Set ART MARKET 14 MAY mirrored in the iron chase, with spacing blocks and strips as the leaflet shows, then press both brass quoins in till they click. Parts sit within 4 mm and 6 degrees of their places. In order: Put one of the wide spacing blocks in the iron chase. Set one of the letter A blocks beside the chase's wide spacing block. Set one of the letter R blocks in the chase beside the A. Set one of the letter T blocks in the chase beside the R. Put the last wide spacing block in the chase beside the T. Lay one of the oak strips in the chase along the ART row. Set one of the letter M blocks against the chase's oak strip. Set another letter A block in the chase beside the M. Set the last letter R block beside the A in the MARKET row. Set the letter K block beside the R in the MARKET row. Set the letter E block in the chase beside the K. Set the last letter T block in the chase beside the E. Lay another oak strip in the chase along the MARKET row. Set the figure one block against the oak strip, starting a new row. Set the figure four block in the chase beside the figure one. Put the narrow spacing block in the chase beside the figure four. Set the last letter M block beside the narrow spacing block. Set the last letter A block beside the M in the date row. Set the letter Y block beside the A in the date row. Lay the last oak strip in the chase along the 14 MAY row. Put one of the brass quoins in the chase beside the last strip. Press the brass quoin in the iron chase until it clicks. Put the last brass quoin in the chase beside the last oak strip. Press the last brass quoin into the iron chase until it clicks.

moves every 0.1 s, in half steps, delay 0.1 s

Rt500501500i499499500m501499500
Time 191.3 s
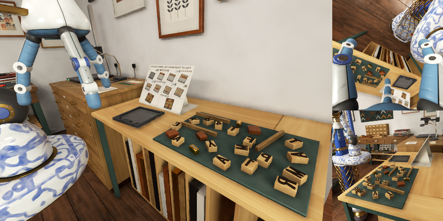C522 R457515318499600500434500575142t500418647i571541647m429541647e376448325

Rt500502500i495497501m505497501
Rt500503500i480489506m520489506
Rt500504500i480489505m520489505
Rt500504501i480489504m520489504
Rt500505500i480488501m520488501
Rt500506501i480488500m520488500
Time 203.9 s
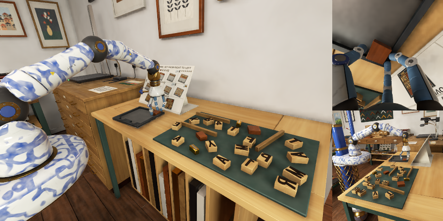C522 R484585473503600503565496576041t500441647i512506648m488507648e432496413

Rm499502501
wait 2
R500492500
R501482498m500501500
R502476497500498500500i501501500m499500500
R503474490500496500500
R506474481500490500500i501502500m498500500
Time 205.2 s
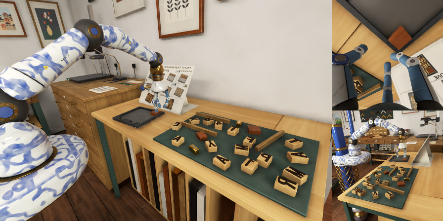C522 R490575457503600504540496591045t500441647i514508648m486508648e434484404

R542484393496444500500i500500499m500500499e520462444
R544488392496442500500
R543490391497442498500i499500499
R542492393497442498500m501499499
R542492393496442500500
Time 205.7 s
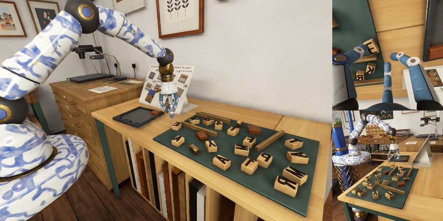C522 R502571427502600503486498599044t500441647i514508647m486508647e439473387

R543494394497442501500
R542496393497444501500
R542498393497444498500
R541498394497442498500
R542500393497442501500
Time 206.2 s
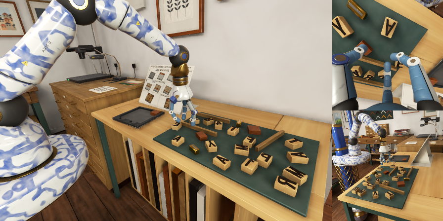C522 R513570397501600501436500577044t500441647i514508647m487507647e446470370

R542502393497444501500
R541506394498444499500
R536510408498450499500
R532510422498458499500
R521514445498470499500
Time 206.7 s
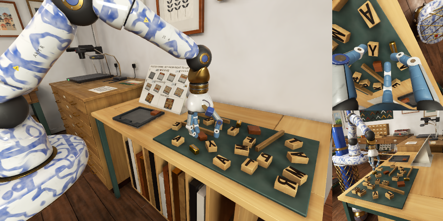C522 R524572370500600500406500535044t500441647i514508647m487507647e452473353

R511514467498482499500
R504510484
R503502495500498500500
hold
hold
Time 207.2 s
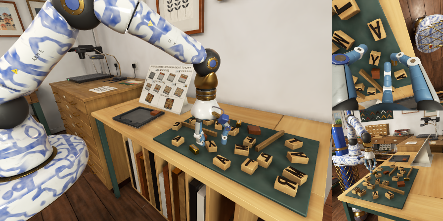C522 R526574363500600500403500523044t500441647i514508647m487507647e455475349

hold
B504495500
B511486500
R503504499 B518476500
B525467500
B530461500
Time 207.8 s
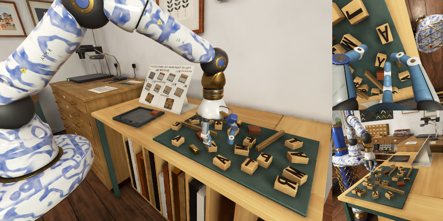C522 R533574362500600500403500523044t500442647i514508647m487507647e462475347

B534455500
B537452501
B538451501
B537452500
B534455500
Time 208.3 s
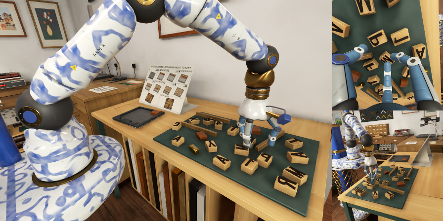C522 R564574356500600500403500523044t500442647i514508647m487507647e493475341

B530460500
B525467500
B518477500
B511486500
hold
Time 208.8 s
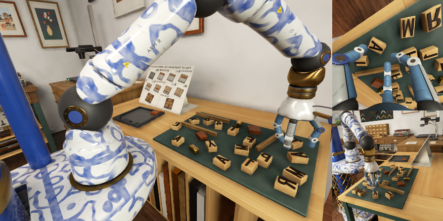C522 R589574351500600500403500523044t500441647i514508647m487507647e518475337

hold
hold
hold
R500522500
R497540501
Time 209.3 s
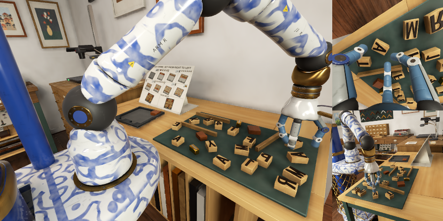C522 R591574351500600500403500523044t500441647i514508647m487507647e519475336

R499542502
R499534502
R500522500
R500514500
hold
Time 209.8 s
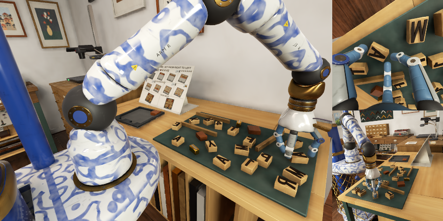C522 R590584351500600500403500523044t500442647i514508647m487507647e522479337

hold
hold
hold
Rt500507500i498499500m502499500
hold
Rt500507500
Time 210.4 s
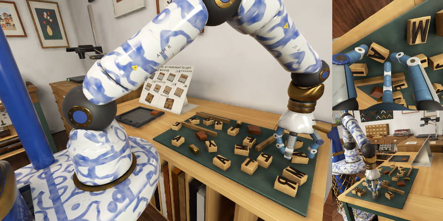C522 R590584351500600500403500523040t500445647i513507647m487507647e522479337

Rt500507500i498499500m502499500
Rt500507499
Rt500507499
Rt500508499i499498500m501498500
Ri500497500m500497500
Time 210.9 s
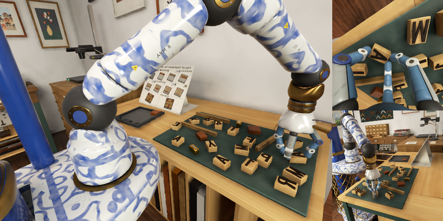C522 R590584351500600500403500523036t500451646i512508647m489508647e522479337

Ri500496500m500496500
hold
hold
R498486499
R498470499
R498460503500502500500
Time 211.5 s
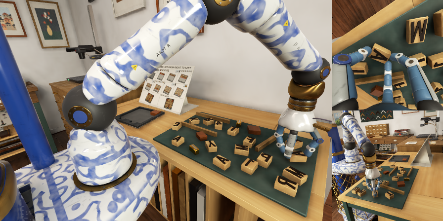C522 R590582351500600500403500523036t500451646i512508648m488508648e522479337

R495458509500504500500
R486466517500506500500
R474476527500512500500
R457482545499522502500
R443486565499528502500
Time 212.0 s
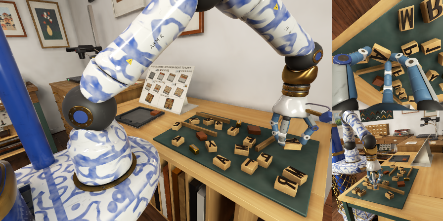C522 R586573356500600500405500531036t500451646i512508648m488508648e517473338

R431488578502534501500
R424490583502538501500
R420492586501540503500
R421494589501540503500
R422496587499540502500
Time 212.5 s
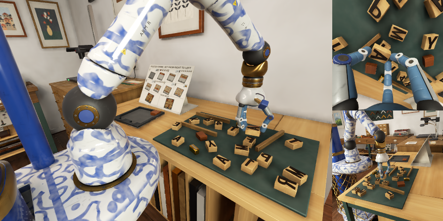C522 R565571379500600500422500562036t500451646i512508648m488508648e505463349

R422496587499540502500
R422496587502538501500
R422498587502538501500
R422498587501540503500
R420500586501540503500
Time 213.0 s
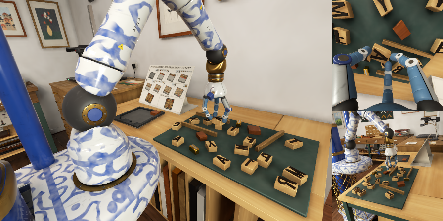C522 R544570403501600500450500587036t500451646i512508648m488508648e494459361

R420500586501540503500
R423500585502540501500
R423502585500540500500
R420502586499538502500
R421502589501540503500
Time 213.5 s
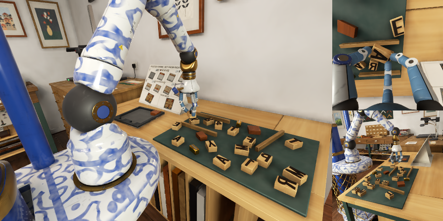C522 R522570427500600499487501599036t500451646i512508648m488508648e485459373

R422504587502540501500
R421506584502538501500e457520552
R420506586502540501500e456524553
R420506586502540501500
R423506585502540501500
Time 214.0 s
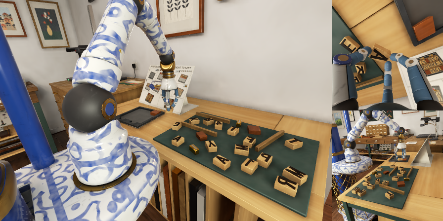C522 R500572452500600499525501597036t500451646i512508648m488508648e474465387

R422508587500540500500
R423512585500538500500
R431514574502534501500
R443514560503528499500
R462514543503520499500
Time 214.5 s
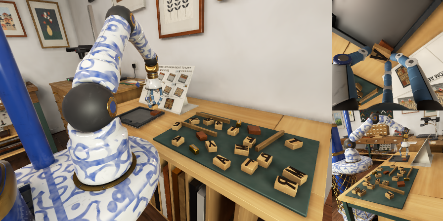C522 R479575474500600499558501582036t500451646i512508648m488508648e463477402

R476514526502512501500
R489508512502506501500
R498502503
hold
hold
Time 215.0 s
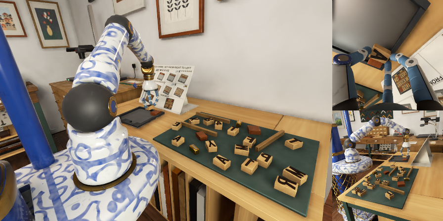C522 R475577479500600500564500577036t500451646i512508648m488508648e460482406

hold
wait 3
R502508501505498496500
R503518502507498492500
R503526502
R501530503
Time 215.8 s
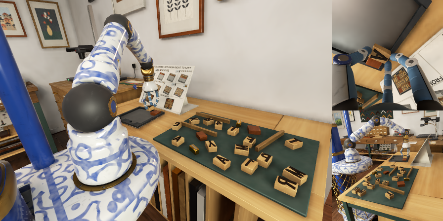C522 R475579479503600502563496577036t500451646i512508648m488508648e459482406

R500522500
R501512498
R504504500
R508502502
hold
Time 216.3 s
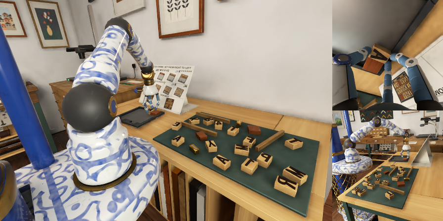C522 R476584480503600503563496577036t500451646i512508648m488508648e459484407

hold
Rt500494500i502500500m498500500
hold
Rt500494500i502500500m497500500
Rt500494500i502501500
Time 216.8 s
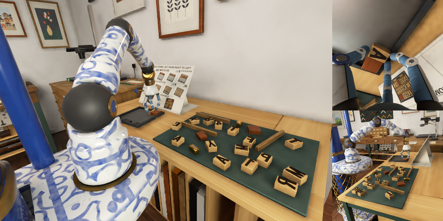C522 R477584480503600503564496577040t500446647i513507648m487507648e460484408

Rt500496500m498501500
Rt500498500m499501500
Ri500500499m500501499
hold
Ri499500499m501500499
Ri499500499
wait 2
R500490500
R500480500
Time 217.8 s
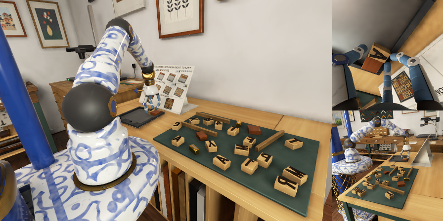C522 R477584480503600503563496577044t500441647i513508646m486508647e460484408

R502474497
R505474491500498500500
R511476481500494500500
R519478467500490500500
R533482445500486500500
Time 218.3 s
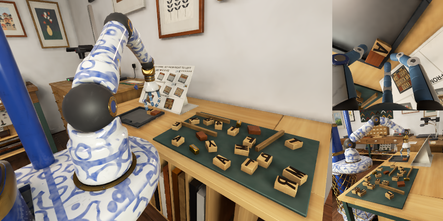C522 R478578478503600503562496579044t500441647i513508646m486508647e460480404

R545486427498480499500
R554486411498474499500
R560486401497472501500
R560488396496472500500
R562492397497472498500
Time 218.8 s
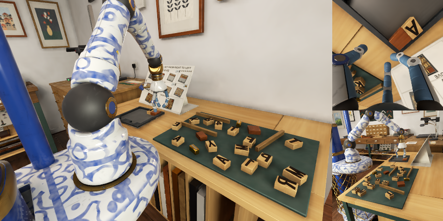C522 R490574457503600504544495589044t500441647i513508646m486508647e467466391

R561492399497472498500
R562492397496470500500
R563494395497470501500
R562496397497472501500
R561496399496472500500
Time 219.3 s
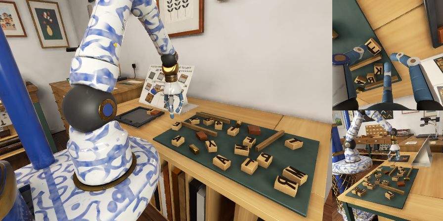C522 R507572428502600503517497598044t500441647i513508646m486508647e475456373

R562496397497472498500
R563498395498472499500
R562498397497472501500
R561498399496470500500
R559500398497470498500
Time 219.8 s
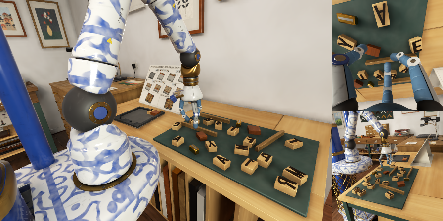C522 R524571399501600503490498599044t500441647i513508646m486508647e480452359

R559500398498472499500
R562500397498472499500
R562502397497472498500e524506474
R562502397497472498500
R560504396497472501500
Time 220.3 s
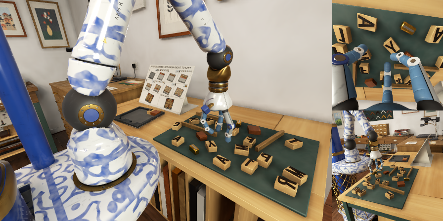C522 R540572371501600502463499593044t500441647i513508646m486508647e486452349

R561504399497470501500
R561506399498470499500
R557508401498472499500
R553510410497476498500
R545512424497480496500
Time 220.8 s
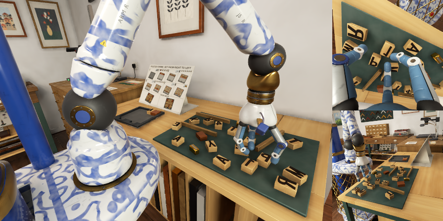C522 R557573342499600501439498579044t500441647i513508646m486508647e497456338

R529514448498486499500
R518514469498492499500
R510508487
R503502499500498500500
R499498502
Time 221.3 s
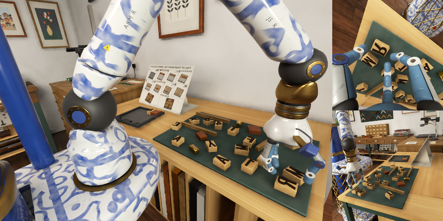C522 R564577329500600500430500571044t500441647i513508646m486508647e503460333

hold
R500500500
hold
hold
hold
R498512499499502497500
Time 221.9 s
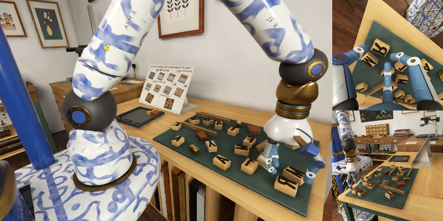C522 R565577329499600500429499571044t500441647i513508646m486508647e504461333

R498526499
R500532500
R500530500
R499522502
R500512500
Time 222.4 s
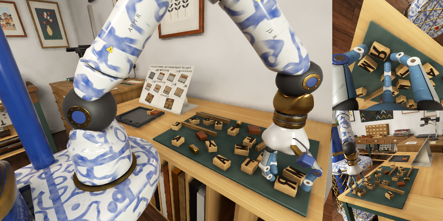C522 R564583329500600500430500571044t500441647i513508646m486508647e507463332

R500506500
hold
hold
Rt500507500i498499500m502499500
hold
Rt500507500
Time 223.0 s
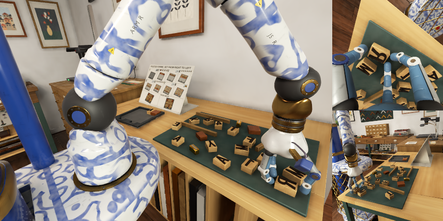C522 R564585329501600500430500571043t500443647i513508646m486508647e508464332

Rt500506500i498499500m502499500
Rt500506500
Rt500507499
Rt500507499i499498500m501498500
Ri499497500m501497500
Ri500496500m500496500
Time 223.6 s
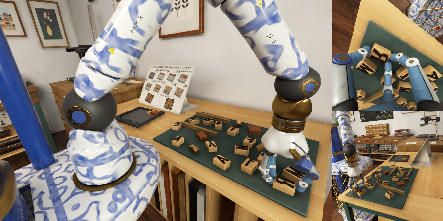C522 R564585329501600500430500571036t500451646i511508647m488508648e508464332

Rm501496500
Rm501495499
hold
R500498500
R500486500
R500470500
R496460503
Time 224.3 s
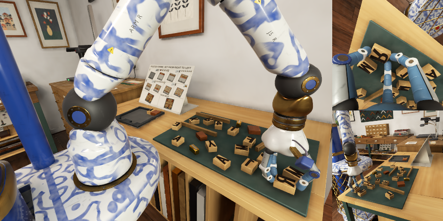C522 R564582329501600500430500571035t500451646i512507648m488507648e507463332

R493458508500502500500
R488466521500506500500
R480476535500510500500
R466484557500516500500
R453488577501520503500
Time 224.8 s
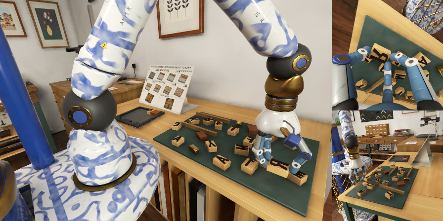C522 R561574335501600500434501575035t500451646i512507648m488507648e500458335

R441488593501524503500
R436490602502528501500
R437492605502528501500
R436494606501528503500
R434496605501528503500
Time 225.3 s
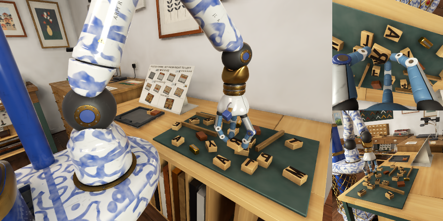C522 R544571362501600500455501589035t500451646i512507648m488507648e488452345

R433498607502530501500
R433498607502530501500
R435498608502528501500
R436498606502528501500
R434500605502528501500
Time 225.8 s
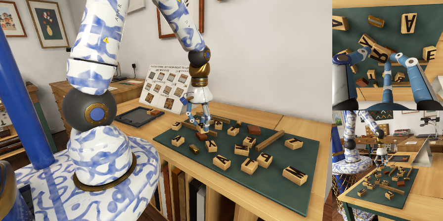C522 R526570392501600499482501598035t500451646i512507648m488507648e480451355

R433502607502528501500e482510549
R436500606503530502500e482512552
R434502605503530502500
R434502605502528501500
R433502607502528501500
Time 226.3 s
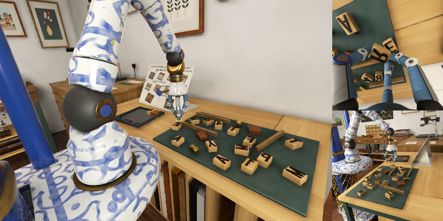C522 R508571421501600499510501600035t500451646i512507648m488507648e475454369

R434504605502528501500
R437506605502528501500
R436506606502530501500
R434506605502530501500
R435508604502528501500
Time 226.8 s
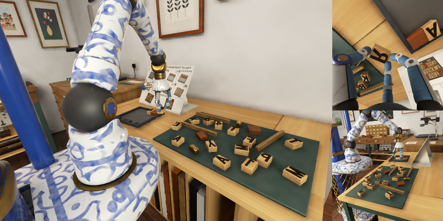C522 R490572451501600499537501593035t500451646i512507648m488507648e469463386

R437510605502528501500
R438512603504528500500
R445512591504524500500
R455514576502520501500
R470516554502516501500
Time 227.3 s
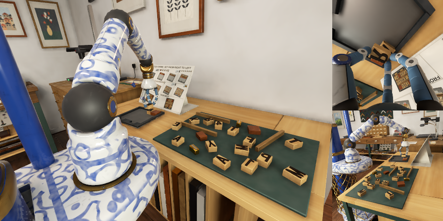C522 R473575478501600499559501581035t500451646i512507648m488507648e461479404

R484514532503510499500
R494508515
hold
hold
hold
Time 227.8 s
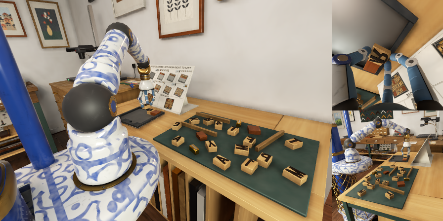C522 R469578485501600500564500577035t500451646i512507648m488507648e458487409

hold
hold
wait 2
R503508499503500499500
R503518499505502498500
R503524499
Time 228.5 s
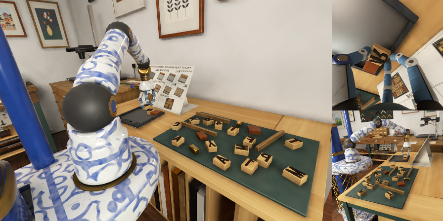C522 R470579485501600501564498577035t500451646i512507648m488507648e459487409

R501526498
R501522498
R500514500
R504506500
R508502502
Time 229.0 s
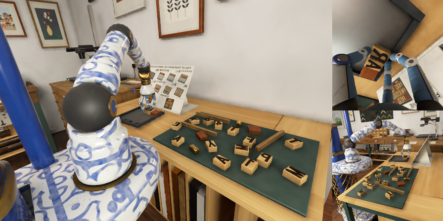C522 R470585485502600502565497576035t500451646i512507648m488507648e459488410

Ri497497498m500497499
Rm500499500
Rt500506499i496498498
hold
Rt500494500i501499500m500499500
Ri503500500m499500500
Rt500494500
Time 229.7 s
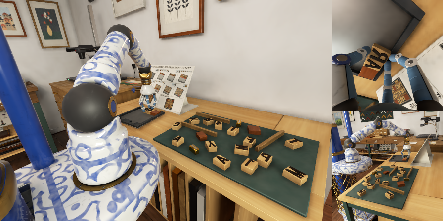C522 R471585485501600502565497576035t500449646i510507647m489507648e459489410

Rt500495499i502501500
Rt500497500m499502501
Rt500499500m498502501
Ri500501500m499502501
Rt500501500m499502501
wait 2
R500490500
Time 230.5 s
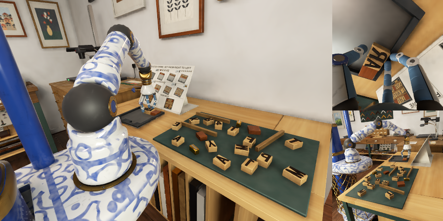C522 R471585485502600502565497576041t500442646i513508647m489507648e459489410

R501480498m499501500
R504474497
R508474493t500500501m498500500
R518478485500502500500m498500500
R532478476500504500500
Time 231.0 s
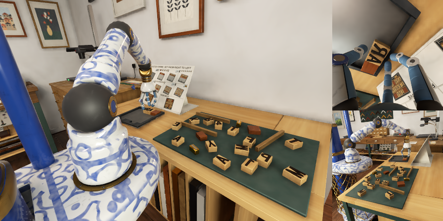C522 R472580484502600502565497576042t500442646i513508647m488508648e459486409

R553480459500506500500i501500500m499500500
R571484443500508500500
R586486431498510499500
R597488426497510501500
R599490422497512501500
